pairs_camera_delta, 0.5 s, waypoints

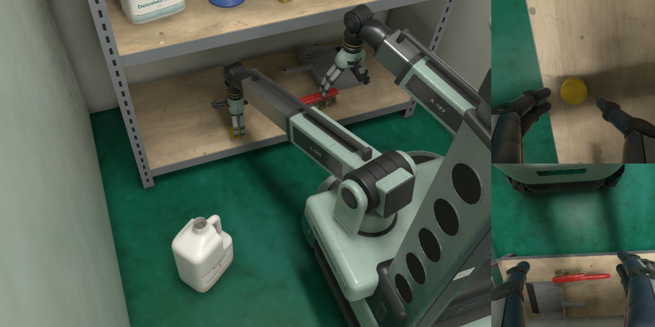R 308 -242 1498, 1 62 78, -95 26 -19, 126, tips 0 -75 146, 12 74 147, -12 74 147. L -33 -140 1736, 1 62 78, -19 -77 61, 66, tips 0 43 145, 12 -41 146, -12 -41 146. Camera 1424, -1 -62 -78

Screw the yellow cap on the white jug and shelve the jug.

R: position x=+0 y=+0 z=+0 | L: position x=-5 y=+15 z=+21 rotation rx=+0.2 ry=-0.2 rz=+0.1 grip=-15 thumb thumb_x=+0 thumb_y=-11 thumb_z=+0 index index_x=+0 index_y=+8 index_z=+0 middle middle_x=+0 middle_y=+8 middle_z=+0
